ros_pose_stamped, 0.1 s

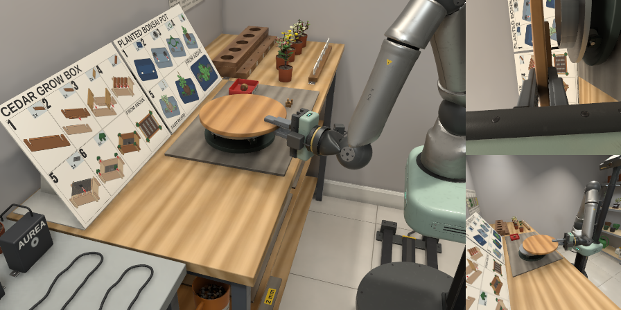R 492 200 118, 94 -34 0, -1 0 -100, 12. Base. Camera 257 1136 636, 28 -80 -53, -95 -33 -2
pose: {position: {x: 0.4922, y: 0.2000, z: 0.1175}, orientation: {x: -0.408, y: 0.580, z: -0.578, w: 0.404}}
gripper: {position: 0.0118}
base: {forward: 0.0000, left: 0.0000, turn_left: 0.000}

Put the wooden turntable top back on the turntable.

pose: {position: {x: 0.5121, y: 0.1550, z: 0.1183}, orientation: {x: -0.404, y: 0.578, z: -0.583, w: 0.405}}
gripper: {position: 0.0000}
